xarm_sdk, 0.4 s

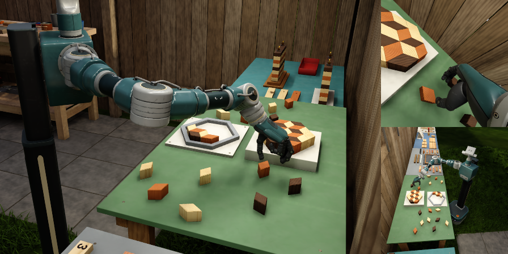R 591 -427 75, 0 1 -100, 86 -52 -1, 49, tips 15 15 124, 23 79 125, 7 79 125, -10 40 66, -22 39 59. Base. Camera -20 -1319 650, 32 85 -41, 94 -35 1
arm.set_servo_cartesian([591.3, -427.4, 75.4, -179.7, -0.2, 59.0])
arm.set_gripper_position(434)
arm.move_thumb(15.1, 14.9, 124.2)
arm.move_index(23.4, 78.7, 125.3)
arm.move_middle(6.7, 79.1, 125.0)
arm.move_ring(-9.9, 40.3, 66.0)
arm.move_little(-21.7, 38.9, 59.4)
base.move(0.0, 0.0, 0.0)

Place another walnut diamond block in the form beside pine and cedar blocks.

arm.set_servo_cartesian([622.9, -507.6, 61.9, -180.0, -0.3, 54.3])
arm.set_gripper_position(437)
arm.move_thumb(14.9, 15.3, 124.2)
arm.move_index(23.4, 78.8, 125.3)
arm.move_middle(6.6, 79.7, 125.0)
arm.move_ring(-10.0, 40.5, 65.6)
arm.move_little(-21.5, 38.9, 59.4)
